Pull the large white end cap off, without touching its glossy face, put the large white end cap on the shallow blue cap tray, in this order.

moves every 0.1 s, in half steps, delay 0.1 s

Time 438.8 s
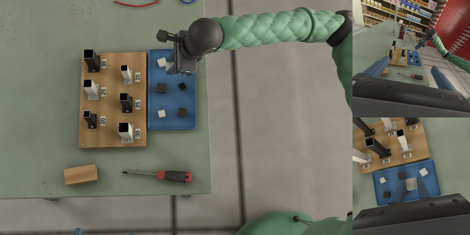C574 R482803376456590499498500600029e616809404 L448752256511523597599492490110e439852149

R528544534
R518532522
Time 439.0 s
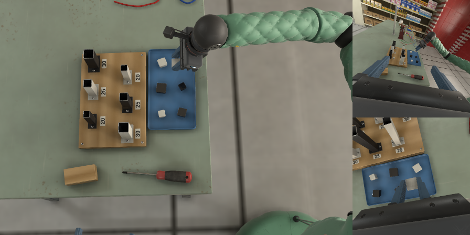C574 R485808380455590499498500600029e622810404 L448752256511523597599492490110e439852149

R512522513
R506510505
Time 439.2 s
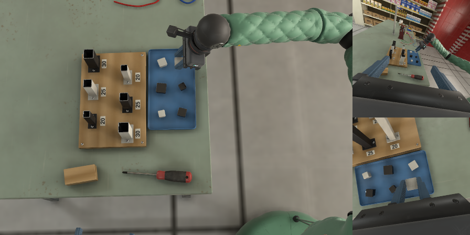C574 R486811382456590499498500600029e624811404 L448752256511524597599492490110e439852149

hold
hold
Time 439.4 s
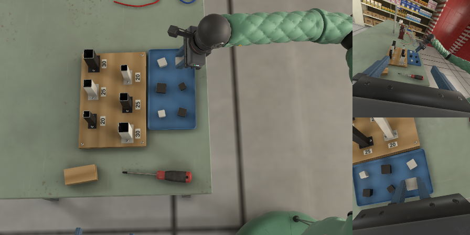C574 R487812382456590499498500600029e625811404 L448752256512524597599492490110e439852150

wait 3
R499498497
hold
hold
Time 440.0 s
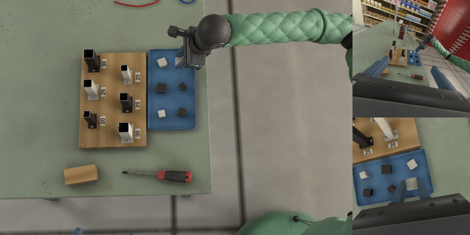C574 R486812382456590499498500600029e624812404 L448752256511524597599492490110e439852149

hold
R503506499
R503518499
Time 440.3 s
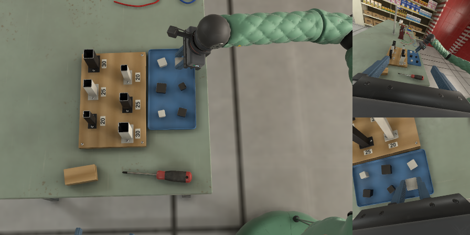C574 R486812382456590499498500600029e625812404 L448752256511524597599492490110e439852149

R501524498
R500520500
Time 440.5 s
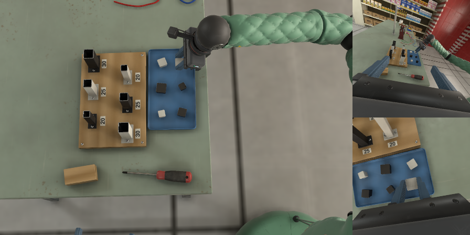C574 R486815382456590499498500600029e625813403 L448752256511524597599492490110e439852149

R502514501
R503508499
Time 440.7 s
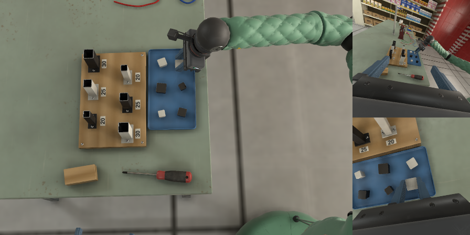C574 R486817382456590499498500600029e626814403 L448752256511524597599492490110e439852149

R503502499
hold
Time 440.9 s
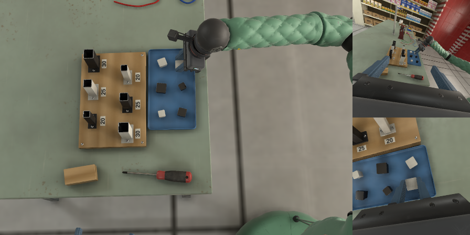C574 R486818382455590500498500600029e626814403 L448752256511524597599492490110e439852149

hold
R501500498498500499515
hold
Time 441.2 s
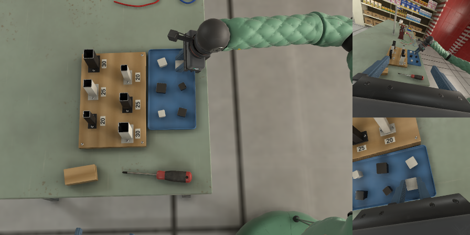C574 R486818382456590499498500600029e626814403 L448752256511523597599492490110e439852149

hold
hold
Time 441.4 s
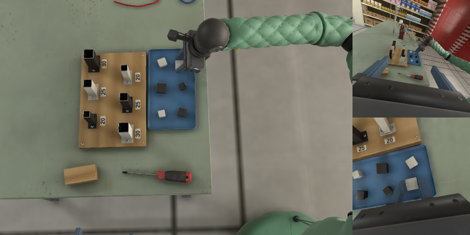C574 R486818382456590499498500600044e626814403 L448752256511524597599492490110e439852149

R503490499
R503482499
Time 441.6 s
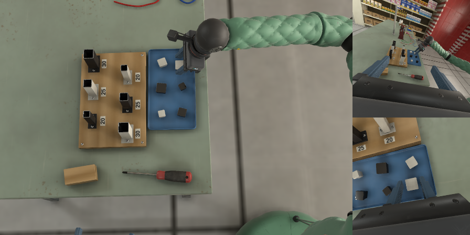C574 R486818382456590499498500600044e626814403 L448752256511524597599492490110e439852149

R504466500
R507448499
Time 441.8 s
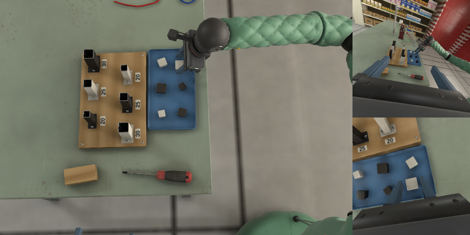C574 R486816382456590499498500600044e625813403 L448752256511524597599492490110e439852149

R513430500
R522418500
